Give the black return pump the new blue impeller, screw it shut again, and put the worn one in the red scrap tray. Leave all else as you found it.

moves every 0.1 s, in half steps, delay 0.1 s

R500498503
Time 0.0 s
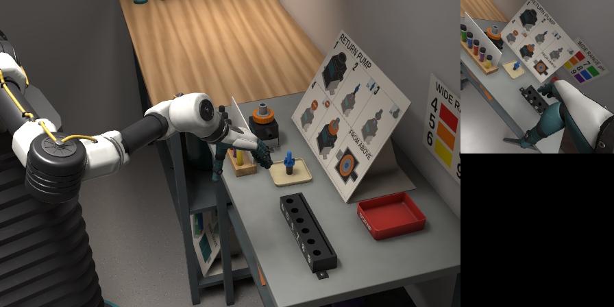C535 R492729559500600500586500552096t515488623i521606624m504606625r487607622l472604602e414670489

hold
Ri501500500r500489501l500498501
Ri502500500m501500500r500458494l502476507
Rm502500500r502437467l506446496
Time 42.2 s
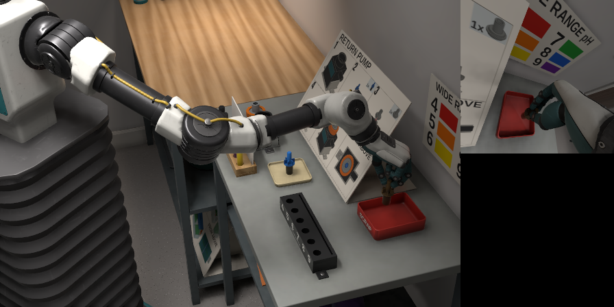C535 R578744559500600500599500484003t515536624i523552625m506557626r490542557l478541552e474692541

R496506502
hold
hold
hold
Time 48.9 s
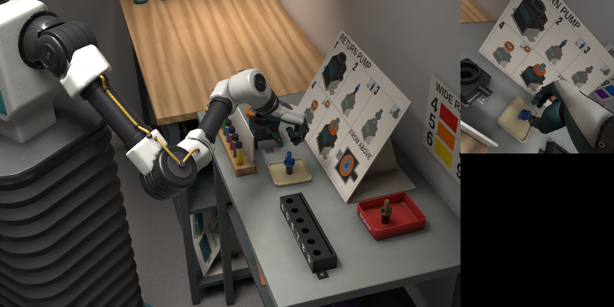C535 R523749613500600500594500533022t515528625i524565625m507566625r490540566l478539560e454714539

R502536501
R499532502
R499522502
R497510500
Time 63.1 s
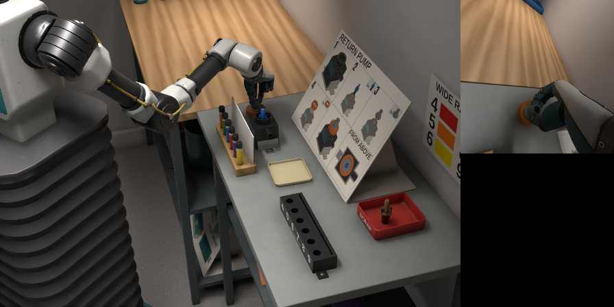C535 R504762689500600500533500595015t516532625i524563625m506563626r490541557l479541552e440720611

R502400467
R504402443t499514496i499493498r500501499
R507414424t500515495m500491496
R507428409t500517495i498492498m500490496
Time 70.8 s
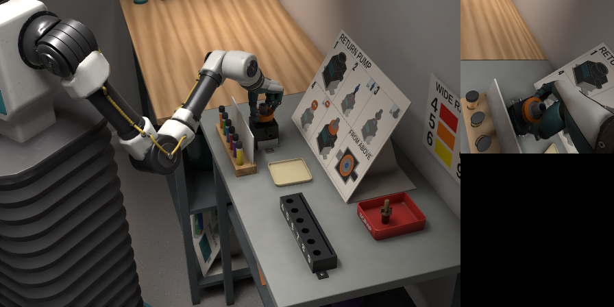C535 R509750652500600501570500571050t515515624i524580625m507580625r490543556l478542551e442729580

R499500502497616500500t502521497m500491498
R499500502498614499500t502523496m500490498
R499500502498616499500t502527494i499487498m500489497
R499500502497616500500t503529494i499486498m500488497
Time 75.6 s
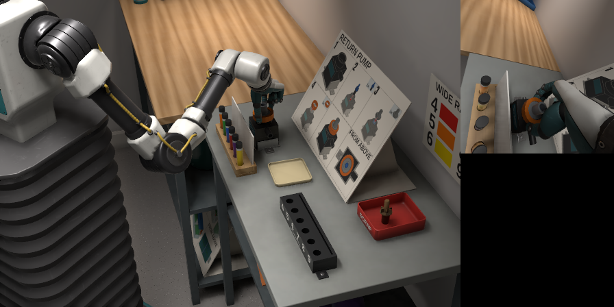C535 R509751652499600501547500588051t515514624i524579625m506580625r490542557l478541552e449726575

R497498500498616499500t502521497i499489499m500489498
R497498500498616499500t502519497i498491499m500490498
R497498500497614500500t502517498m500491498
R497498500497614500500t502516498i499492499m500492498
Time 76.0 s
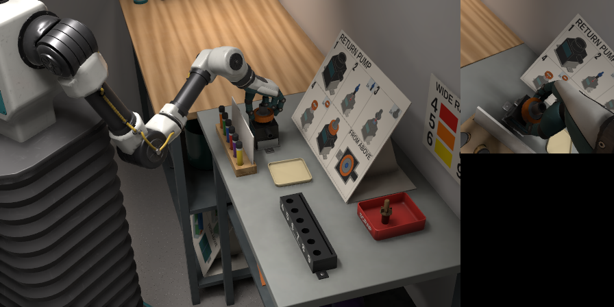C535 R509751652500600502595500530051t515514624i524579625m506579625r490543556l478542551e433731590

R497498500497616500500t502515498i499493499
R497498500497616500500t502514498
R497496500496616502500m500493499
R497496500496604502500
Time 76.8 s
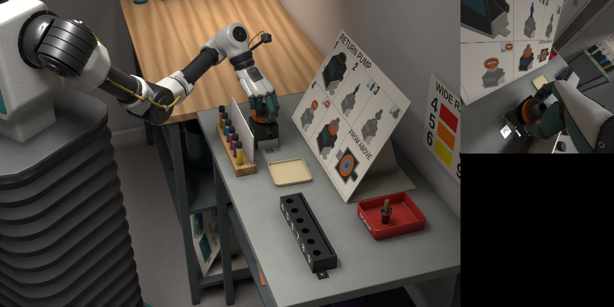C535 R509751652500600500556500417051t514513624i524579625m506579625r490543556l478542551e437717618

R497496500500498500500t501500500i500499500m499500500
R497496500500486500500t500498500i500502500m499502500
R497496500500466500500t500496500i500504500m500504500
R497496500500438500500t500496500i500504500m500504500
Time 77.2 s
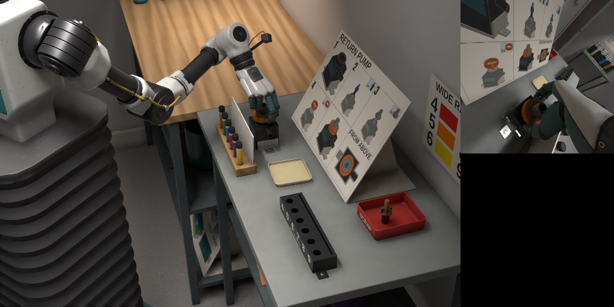C535 R509751652500600500561500420055t514510624i524580625m505581625r490543556l478542551e437717618

R496498499500412500500i500503500
R496496499500396500500t500499500i500502500m500502500r500499504l500500502
R496496499500390500500t501501500m501501500l501498505
R498496499500386500500r500497504l501497504
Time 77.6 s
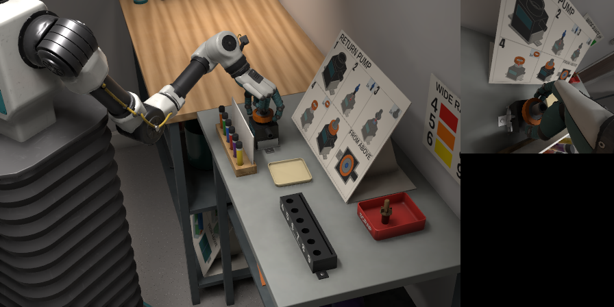C535 R509751652500600500595500468062t514507624i524584625m505585625r490542558l478542552e431725608

R498498499500386500500r500499505l500498504
R498496499501388498500r500500505l500500503
R497496500501388498500l500500503
R497496500500388500500r500500502
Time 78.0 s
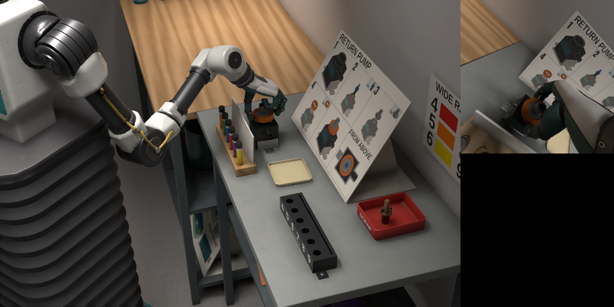C535 R509751652500600500590500543061t515508624i524584625m506585625r490540564l478539558e433731592

R497496500500386500500
R497496500502388501500l501500501
R497498500502386501500
R498496499500388503500
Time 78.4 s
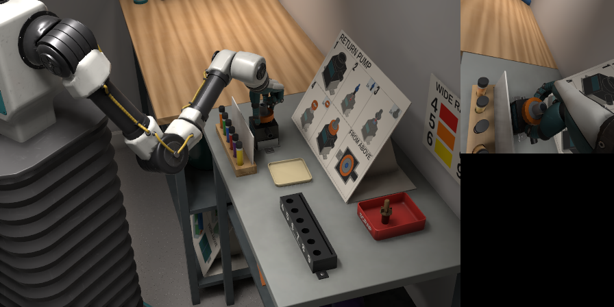C535 R509751652501600500535500594061t515508624i524584625m506585625r490540566l479539559e447727576

R498496499500388503500
R500494500500388503500
R499496502502388501500
R497494500502396501500t500505500i500495500m500495500
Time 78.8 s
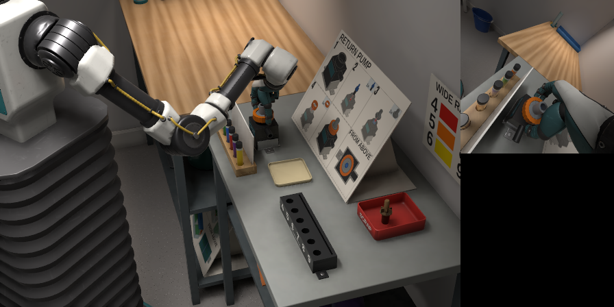C535 R509751652500600500461501592061t515508624i524584625m506585625r490540566l479539560e460718580

R496494499500414500500
R496494499500442500500t500505500i500495500m500495500
R496496499500472500500t500507500i499497500m500497499
R497496497t501523497i499490499m500491498r500500498l500500498
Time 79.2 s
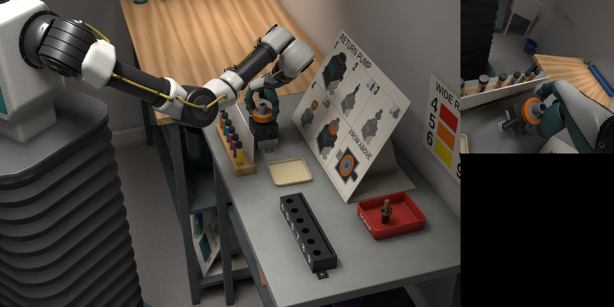C535 R509751653500600500420500561054t515512624i524581625m506580625r490540566l479539560e465708596

Rt503537491i498482497m500484496r500500497
Rt503537489i499481496m500482495r500500497l501500497
R496496499500504500500t503532492i499481497m500483496r500500497
R496496499500522500500t502526494i499485498m500486497r500500497l501500498
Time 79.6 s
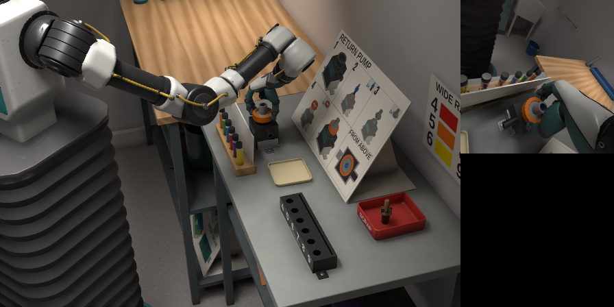C535 R509751652500600500420500560050t515515624i524580625m506580625r490540563l479539557e466707597

R496496499498544499500t502520497i499488499m499490498r500500497l500500498
R497496497498576499500t502515498i499492499m499492499r500500497l500500498
R498498499500600500500t502511499i499493500m500494499l500500498
R498498499500612500500t502509499i499495499m500496499r500501497l500501498
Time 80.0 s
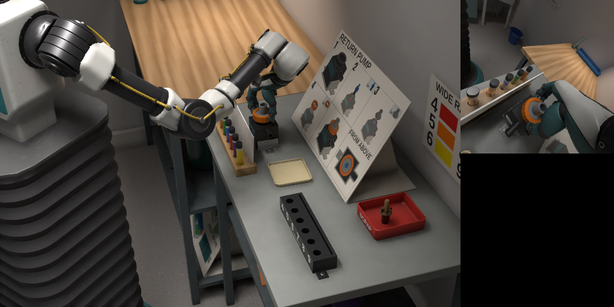C535 R509751652500600499446501584051t514514624i524580625m506579625r490540559l479539554e464713589

R497498497501614498500t502507499r500501498
R497498500501614498500t502509499r500501499l500501499
R497498500501614498500t502513499i499491500m500492499r499502500l500501499
R497498500500614500500t503520497i499488499m500489498
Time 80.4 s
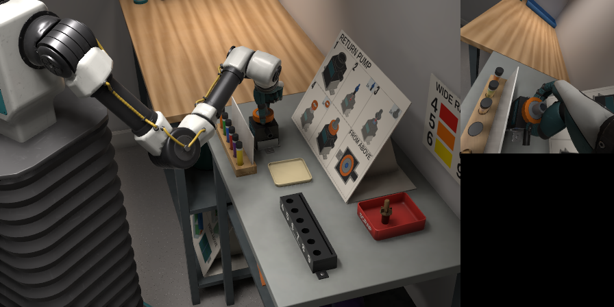C535 R509751652500600500520500598052t515513624i524580625m506580625r490541557l479541552e454723575

R497498500498614499500t503523496i499487499m500489498r500501499l500501499
R497498500498616499500t503522497i499488499r500501499
R497498500498616499500t502520497i499490499m500491498
R497498500498616499500t502518498m499492499
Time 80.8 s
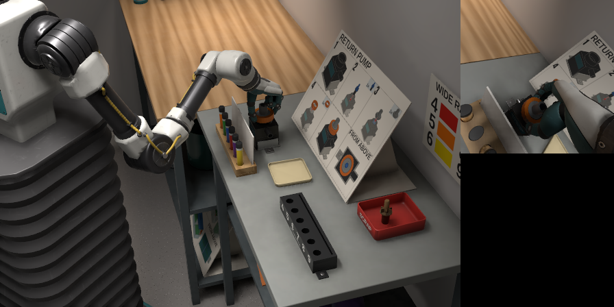C535 R509751652500600501582500557051t515514624i524580626m506579625r490543557l478542551e438731583

R497498500497616500500t502515498i499492499m499493499r500500499
R499498502497616500500t502514498m500494499
R499498502497616500500t502513499i499493499
R496498502497614500500t501513499m500495499
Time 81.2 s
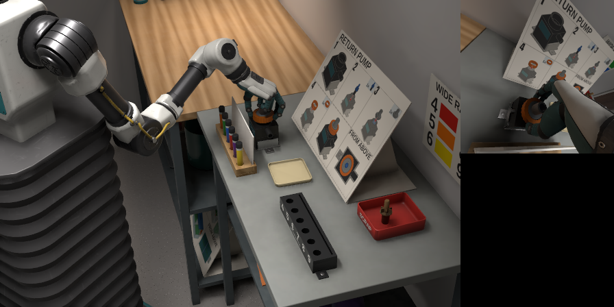C535 R509751652500600501598501482051t515513624i524579625m506579625r490543556l478542551e430729601

R496498502497610500500
R497496500497594500500t502515498m500494499
R497496500497570500500t503517498i499492499
R497496500499540502500m500493499
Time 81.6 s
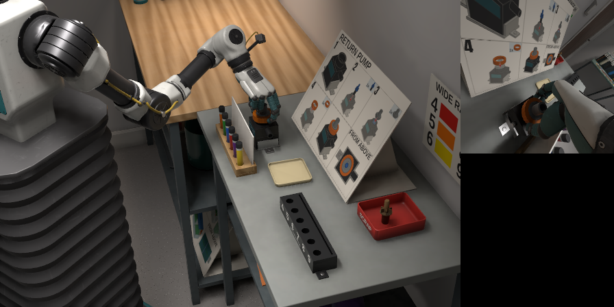C535 R509752652500600500565500424051t514513624i524579625m506579625r490543556l478542551e435720615

R497496500500516500500t502513498i499494499m500495499
R497496500500500500500t501504500i500498500m500498500
R497496500500492500500t500499500i500501500m500501500
R497496500500476500500t500497500i500503500m500503500
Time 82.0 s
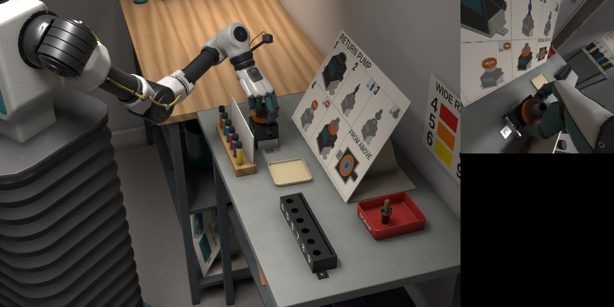C535 R509751652500600500556500417053t514512624i524580625m506579625r490543556l478542551e438716618

R497496500500454500500t500496500i500505500m500505500
R497498500500426500500
R497498500500402500500i500502500r500499502l500499501
R497498497500390500500m500501500r500500504l500498504
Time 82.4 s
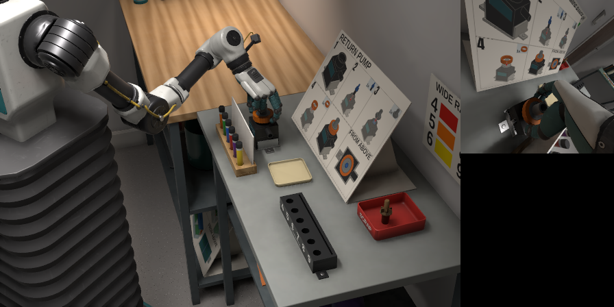C535 R509752653499600500582501443061t514508624i524585625m506584625r490543556l478542551e434721614

R497496497501386498500r500499503l500499503
R498496499501388498500t500501500r500498506l501499505
R497496500500388497500l501499504
R497496500500388500500r500499505l501499504
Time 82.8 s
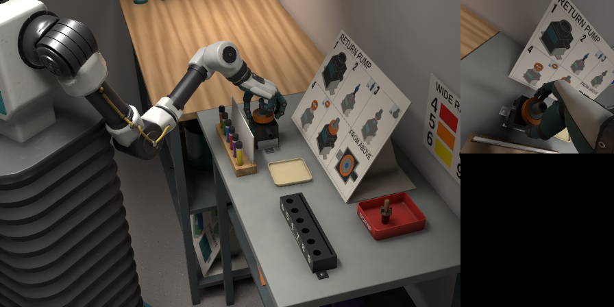C535 R509752652500600500599500515062t514508624i524585625m506585625r490541562l478540556e430730598

R497496500500386500500r500500502
R497496500500386500500r500500502
R497496500500386500500l500500501
R497496500502388501500
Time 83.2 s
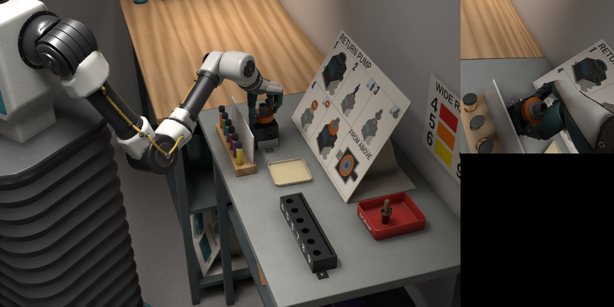C535 R509752652501600499560500580061t515509624i524585625m506585625r490540566l479539559e440730581

R498496499500388503500
R500496500500388503500
R500496500500386503500
R500496500500388503500
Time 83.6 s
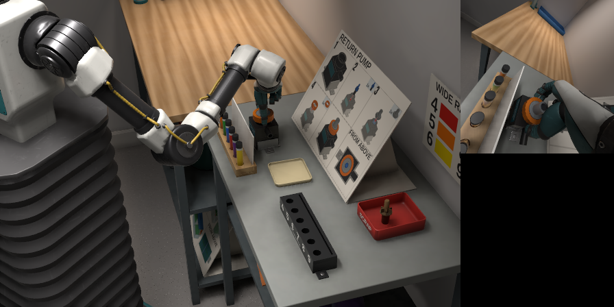C535 R509752652501600499488501599061t515509624i524585625m506585625r490540566l479539560e456722576

R498494499502390501500t500505500i500495500m500495500
R497494500502406501500
R494494500502426501500i500495500m500495500
R496494499500458500500t501505500
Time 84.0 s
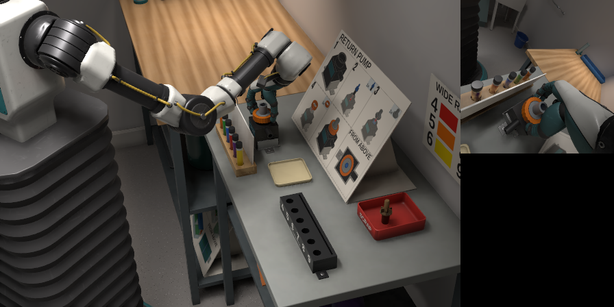C535 R509752653500600500428500569054t515512625i524581625m506581626r490540566l479539560e464711591

Rt502522497i499490499m500490498r500500498l500501498
Rt503537491i498483497m500483495r500500497l501500497
Rt503539489i498482497m500482494r500500497l501500497
Rt503535491i498482497m500482495r500500497l501501497
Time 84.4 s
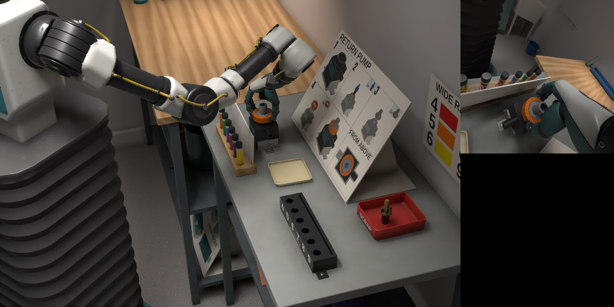C535 R509752652500600500420500559050t515515624i524580625m506580625r490540564l479539557e465708597

R496496499498510499500t503539488i498479496m500479494r500500497l501500498
R496496499498528499500t504540487i498478496r500500497l500500498
R497496500500556500500t504541487m500479494r500500497l500500498
R498496499500582500500l500500498
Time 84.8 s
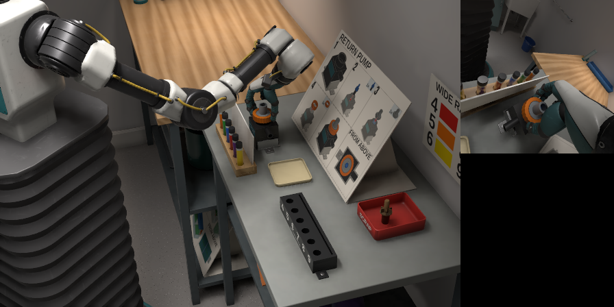C535 R509752652500600500427500569049t514515624i524579625m506579625r490540560l479540554e465709595

R497496497500598500500r500501497l500501498
R496496499501602498500
R497498500501604498500
R497498500500604500500t506541486m500478493r499501499l500501499
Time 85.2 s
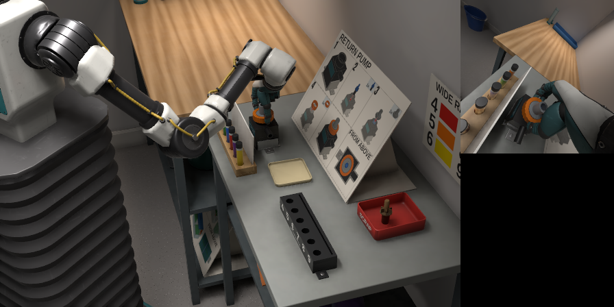C535 R509752652500600500484500599049t513515624i525579625m506580625r490541557l479541552e459718579

R497496500500604500500
R497498500498604499500
R497498500498604499500t506541487r500502499
R499496502498606499500
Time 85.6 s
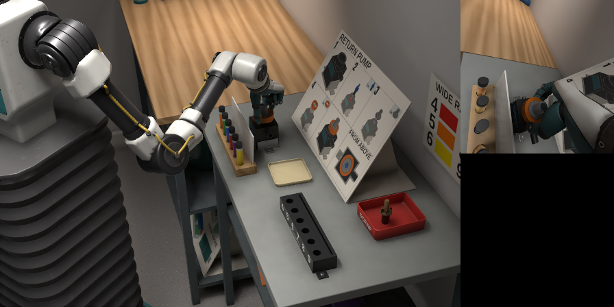C535 R509752652500600500551500586049t514515624i525579625m506579625r490542556l478541551e447727576

R497496500498596499500
R497496503498574499500
R499496502498556499500
R499496502499544502500
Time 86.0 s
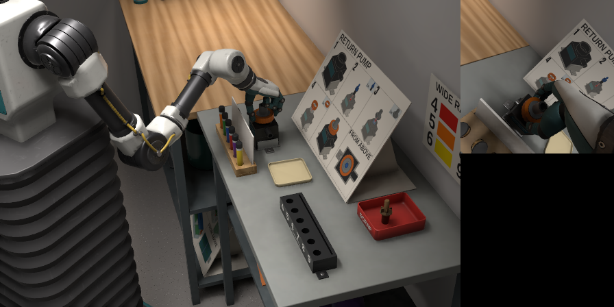C535 R509752652500600501590499543049t515515624i525579625m506579625r490543556l478541551e434732588

R499496502499538502500
R499496502497536500500
R499496502498536499500
R499496502500534500500t505541487m499480494
